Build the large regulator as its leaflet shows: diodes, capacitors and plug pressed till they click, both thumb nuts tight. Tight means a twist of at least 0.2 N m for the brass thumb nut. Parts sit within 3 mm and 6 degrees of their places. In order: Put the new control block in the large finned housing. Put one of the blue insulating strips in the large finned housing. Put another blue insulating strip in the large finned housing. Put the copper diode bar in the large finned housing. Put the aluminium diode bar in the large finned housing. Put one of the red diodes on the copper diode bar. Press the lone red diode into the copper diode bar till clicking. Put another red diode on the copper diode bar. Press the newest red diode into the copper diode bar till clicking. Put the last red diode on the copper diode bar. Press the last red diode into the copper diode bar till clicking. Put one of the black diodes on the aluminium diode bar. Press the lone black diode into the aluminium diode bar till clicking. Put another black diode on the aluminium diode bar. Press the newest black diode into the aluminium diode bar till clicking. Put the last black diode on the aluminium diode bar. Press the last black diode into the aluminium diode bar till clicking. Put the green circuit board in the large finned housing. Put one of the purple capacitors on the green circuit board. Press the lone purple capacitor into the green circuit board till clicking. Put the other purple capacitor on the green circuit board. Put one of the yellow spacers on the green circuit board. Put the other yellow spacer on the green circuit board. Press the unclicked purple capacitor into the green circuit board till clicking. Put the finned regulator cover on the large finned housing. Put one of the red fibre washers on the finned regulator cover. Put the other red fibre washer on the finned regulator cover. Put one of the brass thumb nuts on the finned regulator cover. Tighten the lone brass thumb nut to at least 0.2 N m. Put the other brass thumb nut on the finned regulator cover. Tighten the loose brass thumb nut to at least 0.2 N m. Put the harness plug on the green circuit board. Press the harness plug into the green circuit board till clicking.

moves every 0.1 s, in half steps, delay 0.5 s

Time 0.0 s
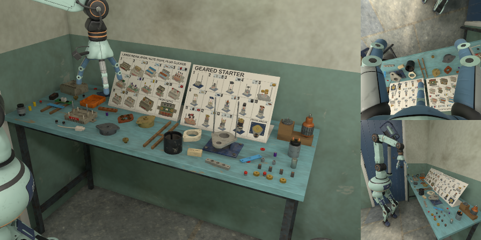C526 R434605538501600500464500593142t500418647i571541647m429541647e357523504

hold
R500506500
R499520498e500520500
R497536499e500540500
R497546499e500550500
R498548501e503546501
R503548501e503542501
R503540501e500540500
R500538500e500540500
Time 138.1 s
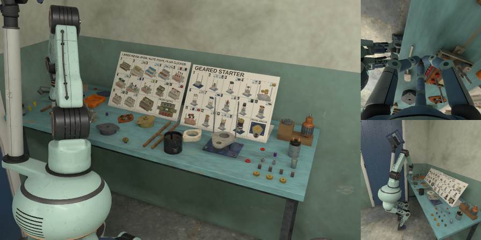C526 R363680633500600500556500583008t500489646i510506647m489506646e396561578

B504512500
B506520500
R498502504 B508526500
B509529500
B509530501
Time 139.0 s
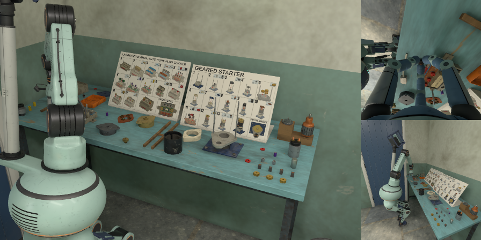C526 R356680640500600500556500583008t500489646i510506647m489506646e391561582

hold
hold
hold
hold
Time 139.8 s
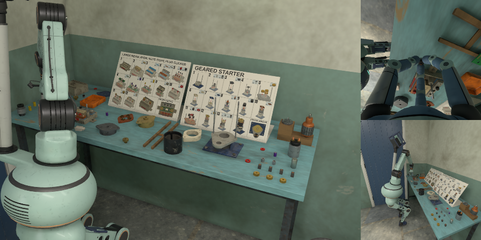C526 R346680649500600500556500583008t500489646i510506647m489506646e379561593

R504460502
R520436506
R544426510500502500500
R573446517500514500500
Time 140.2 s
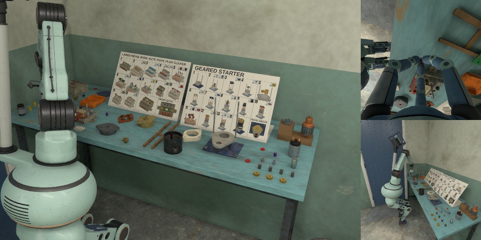C526 R346680649500600500556500583008t500489646i510506646m489506646e379561593

R596474524499524498500
R608494528499530498500
R608506528499530498500
R591534523499520498500
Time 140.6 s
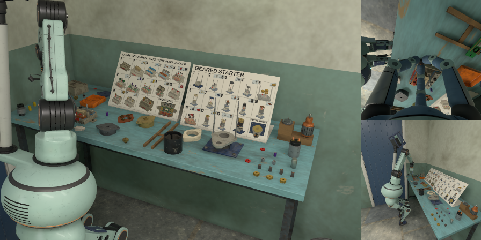C526 R349670650500600500556500583008t500489646i511506646m489506646e382558589

R570562517502512499500
R540570510
R515558502
R504534500
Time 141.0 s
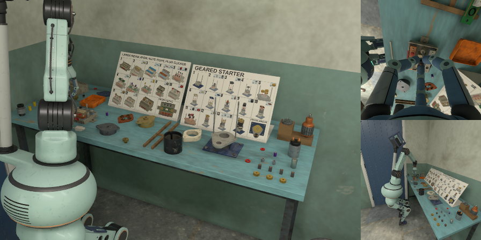C526 R369664655499600500570501571008t500489646i511506646m489506646e390556585

R500512500
hold
hold
R500504500485500507500
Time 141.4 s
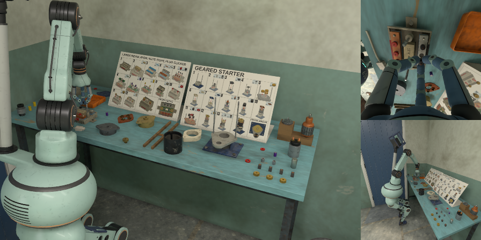C526 R382675659499600500575501566008t500489646i511506646m489506646e393559591

R501506502474500512500
R502508503479500509500
R500508500
R499506498
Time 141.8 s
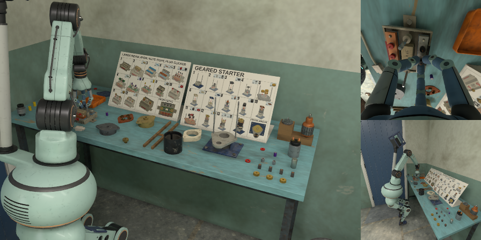C526 R383679659500600500575500566008t500489646i511506646m489506646e393561594

R500504500
R503502505
R504502509
R499502506504500500500
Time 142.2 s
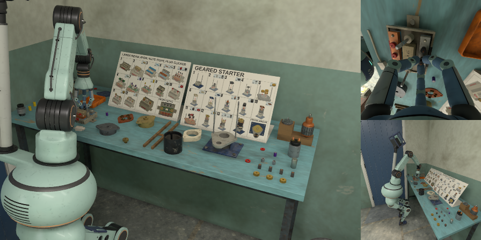C526 R383681659494599487575513565008t500489646i511506646m489506646e394565599

R496500500509500496500i491495495
R496500498509500496500
R500500496507500496500
R503500493508500495500
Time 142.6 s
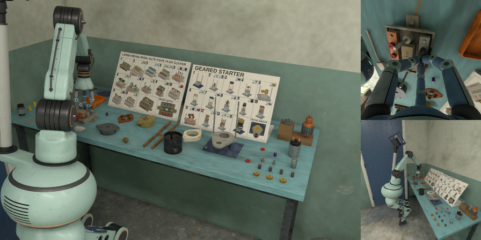C526 R383681659494599487575513565008t500489646i511506646m489506646e394565600

R503502493509500496500
R501502494509500496500
R499502498507500496500
hold
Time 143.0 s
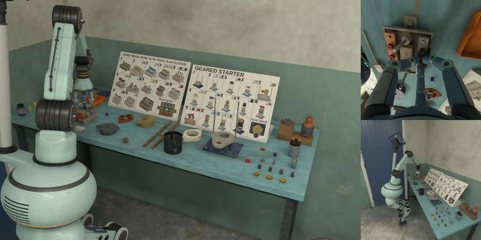C526 R383681659496600492575508565008t500489646i510506646m489506646e393564598

R498500501
R498500501
hold
hold
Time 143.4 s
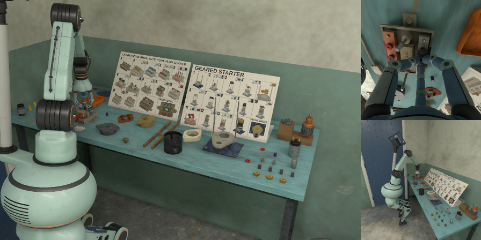C526 R383682658499600498575502566008t500489646i510506646m489506646e393562595

Rt500506497i493496497m508495496
Rt500502499i498499499m503498499
Rt500499500i501500500m499501500
Rt500497500i503501500m497502500
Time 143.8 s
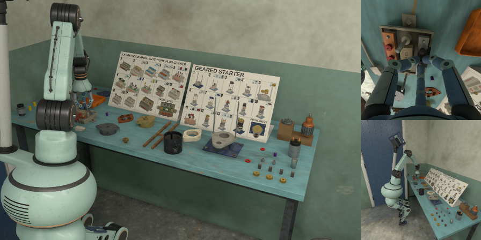C526 R383682658500600500575500566008t500489646i510506646m489506646e393562595

Rt500496500i503502500m496502500
hold
Ri501501500m499500500
hold
R500498500t500497501
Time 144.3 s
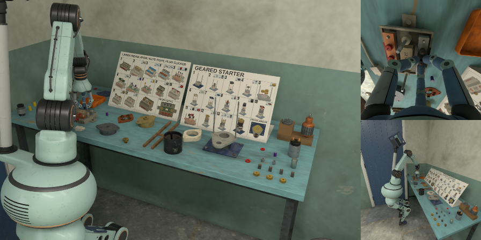C526 R383682658500600500575500566009t500488647i511507647m489507647e393562595

R500482500
R501468502
R501476502t500499500
hold
Ri501500500
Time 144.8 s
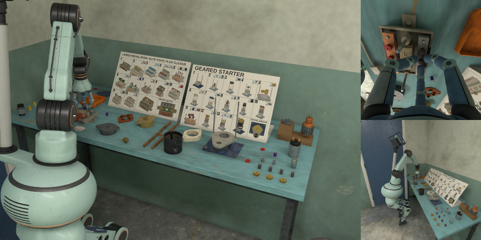C526 R383682659500600500575500566016t500486646i514508647m485508647e393562595

Rt500505500i496497500m505498500
hold
Rt500505500m505498500
Rt500506500i495497500m505497500
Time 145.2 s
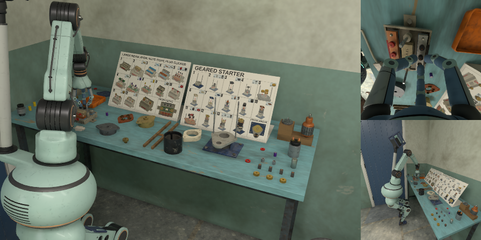C526 R383678659500600500575500566017t500483647i514508647m485508647e393560593

Rt500505500i495498500m505497500
Rt500506500i495498500m505497500
Rm503498499
R500506500t500505498i494496497m506496497
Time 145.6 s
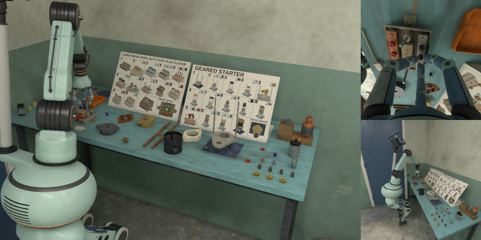C526 R383677659500600500575500566012t500486647i512507647m488507647e393560593

R500512500t500505497i493496496m507496496
R502514499t500505497
R500514500
R500514500t500506497i492495496m507496496
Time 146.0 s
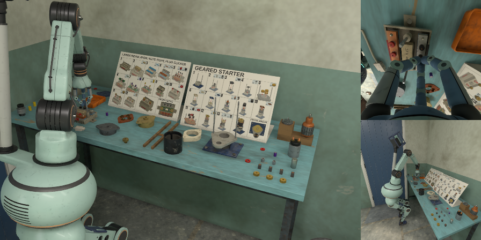C526 R383677659500600500575500566001t500492647i508504647m493504647e393560593

R500518500i492495496m506496497
Ri492494495m505496497
Rt500506497i492495495m506496497
hold
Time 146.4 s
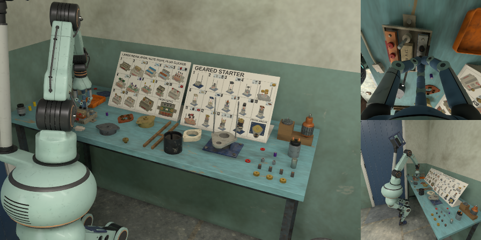C526 R383679659500600500575500566000t500494647i507504647m494503647e393561594

hold
R500482500t500503499i496498498m502498499
R500444500t500499500i499500500m500499500
R500406500t500493500i505504500m494503500
R499390498t500487499i511507499m488507500
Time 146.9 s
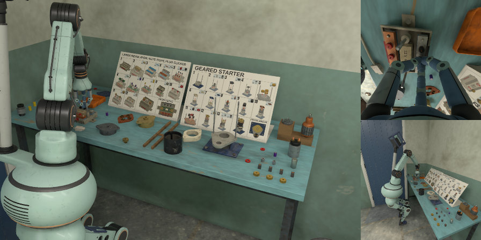C526 R383680659500600500575500566000t500494646i506503647m497503645e393561594

R500428500t500489500m488506501
R501474502t500492500
Rm495502501
hold
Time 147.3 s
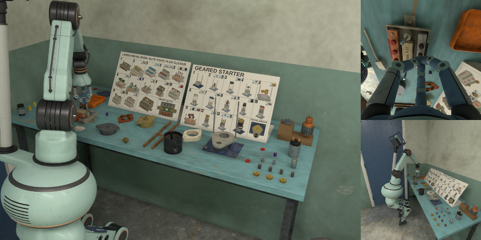C526 R383672659500600500575500566000t500492647i507504648m496503646e393559591

hold
hold
B500502500
B501508500
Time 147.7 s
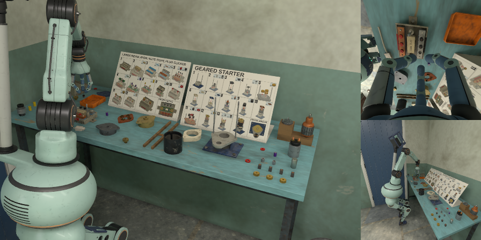C526 R383659659500600500575500566022t500480647i517510646m484509646e394555584

B502515499
B503518499
B502514499
hold
hold
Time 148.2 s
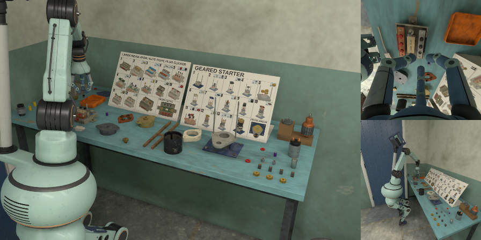C526 R383659659500600500575500566025t500480646i518510646m483510647e394555584

hold
hold
hold
hold
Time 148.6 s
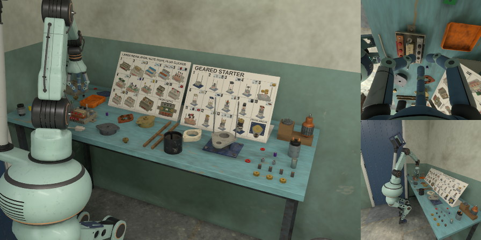C526 R377660663500600499575500566025t500480646i518510646m483510647e388555588

R498484508500502500500
R495476522500504500500
R490496554500512500500
R485524584500518500500
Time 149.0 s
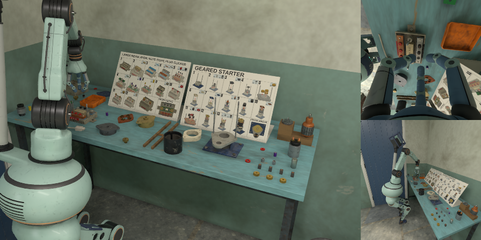C526 R378659662500600500575500566025t500480646i518510646m483510647e388555588

R481540600500522500500
R482542602502522499500
R483540599502522499500
R482542602503522501500
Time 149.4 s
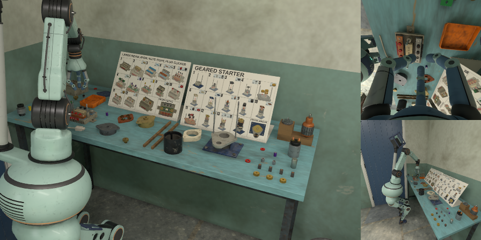C526 R377657664500600500576500565025t500480646i518510646m483510647e388556588

R480544603503522501500
R481542600503522501500
R482540597502522499500
R483538592502520499500
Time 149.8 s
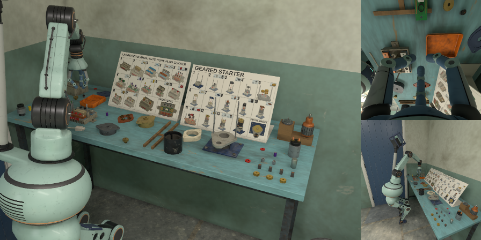C526 R373663684500600499585500552025t500480646i518510646m483510647e385567606

R487526561503514501500
R495512525
hold
hold
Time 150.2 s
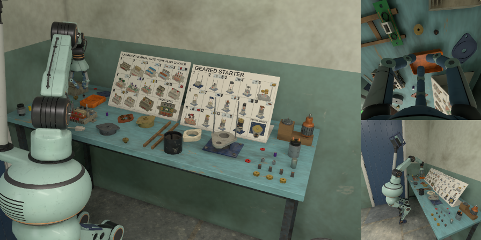C526 R370671703500600499592501539025t500480646i518510646m483510647e381587624

R500526500502500499500
R500548500
R500538500
hold
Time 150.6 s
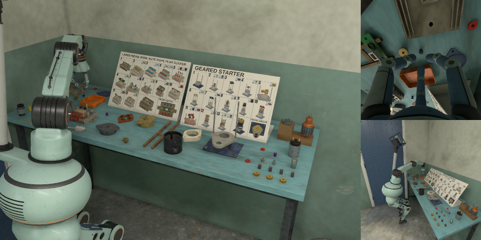C526 R366677719500600499596501527025t500480646i518510646m483510647e377608634

hold
hold
R500510500
R500522500
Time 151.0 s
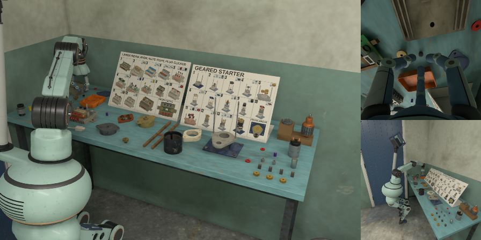C526 R366683719500600500596500527025t500480646i518510646m483510647e377608634

R500526500
R500524500
R500514500
hold
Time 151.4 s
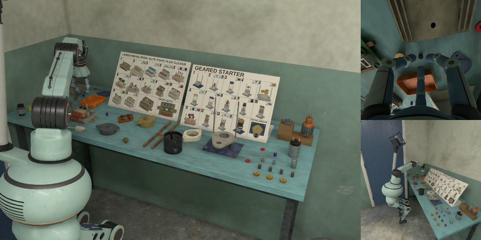C526 R366684719500600500596500527025t500480646i518510646m483510647e377609634

R500500500
Rt500505500i496498500m504497500
hold
Ri496497500m505498500
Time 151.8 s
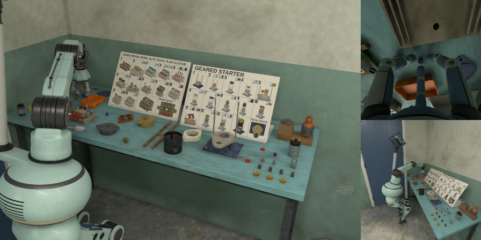C526 R367689719500600500596500527025t500480646i518510646m483510647e377610635

Rt500505500i496497500m505498500
Ri496497500m505498500
Rt500505500i496498500m505497500
Rt500499500m501499500
Rt500503498i495498497m505497497
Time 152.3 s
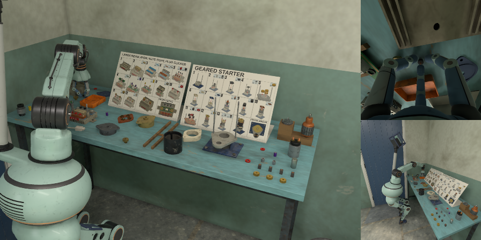C526 R367690719500600500596500527017t500484646i515509647m486508647e377610635

Rt500506496i491495495m509495494
Rt500508496i490495494m510494493
Ri491495495
Rm509495495
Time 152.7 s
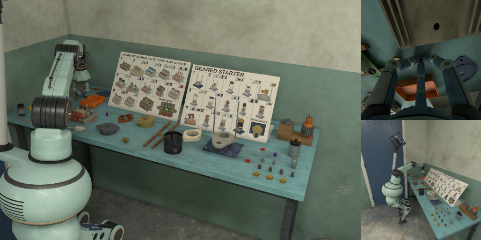C526 R367690719500600500596500527010t500487647i512507647m489507647e377610635

hold
hold
R501482494
R506464484
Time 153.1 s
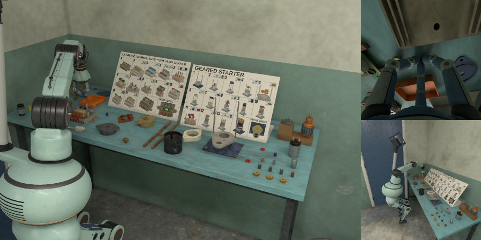C526 R367690719500600500596500527008t500488646i511506646m490506646e377610635

R516458451500502500500
R528460418500506500500
R535460395500510500500
R540462384500510500500
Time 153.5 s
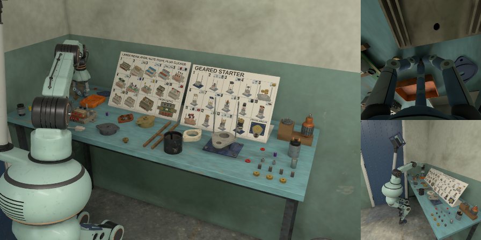C526 R367689719500600500596500527008t500488646i511506646m490506646e377610635

R541464383498510501500
R540464384497508499500
R540464384497508499500
R539466387497510499500
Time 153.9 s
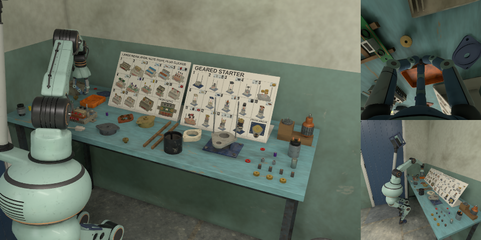C526 R371681706500600501597500525008t500488646i511506646m490506646e381593627

R539466387497510499500
R537474398497508499500
R523506433497506499500
R511540469
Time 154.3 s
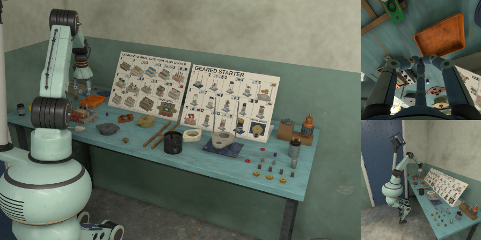C526 R380673681500600501598499518008t500488646i511506646m490506646e387569608

R505558492
R502556499498500501500
R500534500
R500512500i491494495
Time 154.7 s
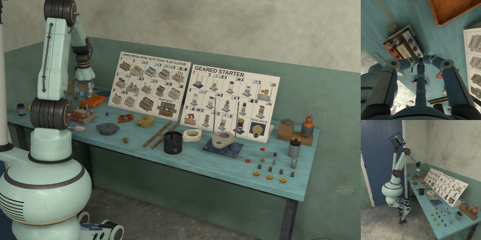C526 R388668658500600502599500511008t500488646i511506646m490506646e391556588

hold
hold
R502504499515500493500
R501508497525500487500
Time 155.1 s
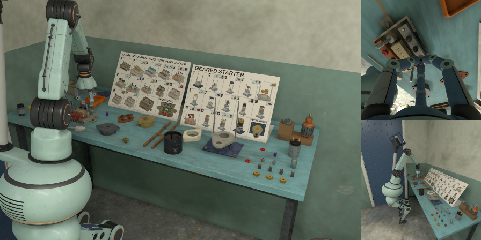C526 R389679656500600500599500511008t500488646i511506646m490506646e392557592

R498508497520500490500
R497506499
R500506500
hold
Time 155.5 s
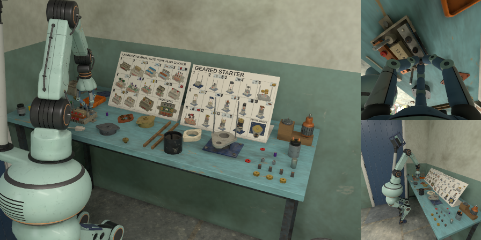C526 R389679656500600500599500511008t500488646i511506646m490506646e392558593

R498502494
R497502492
R500500496497500502500
R503500498492500505500
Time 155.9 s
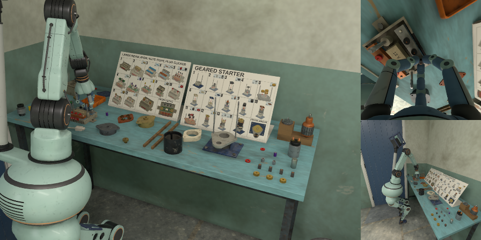C526 R389681656506599513599492510008t500488646i511506646m490506646e391556589

R503500501492500505500t500506498i492495496m506496497
R500500504492500503500t500505498i493496496m505496497
R497502507491500504500
R495502508491500504500i493497496
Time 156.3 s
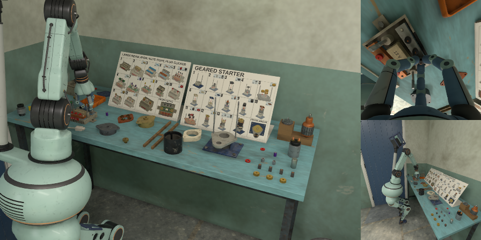C526 R389682655506599513599492510008t500488646i511506646m490506646e391556589

R499502506492500505500
R501502502493500504500
R503502501
R503502501
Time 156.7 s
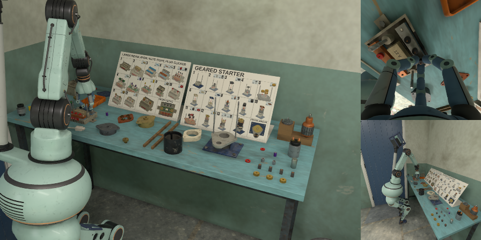C526 R389682655503600506599496511008t500487646i511505646m490505646e391557591

hold
R502502499t500506497i493495496m507496496
Rt500507497m508496496
Ri492494495m509496495
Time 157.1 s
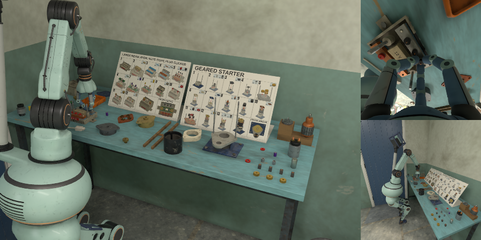C526 R389682656500600500599500511009t500488646i511506646m489505646e392559594

Rt500505498i493496497m507497497
Rt500502499i498499499m502499499
Rt500499500i501501500m499500500
Rt500496500i503502500m497501500
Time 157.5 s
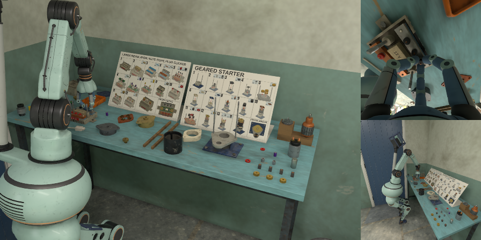C526 R389682656500600500599500511008t500488646i511506646m490505646e392559594

Rt500495500i503502500m496502500
hold
Rm497502500
Rm497501501
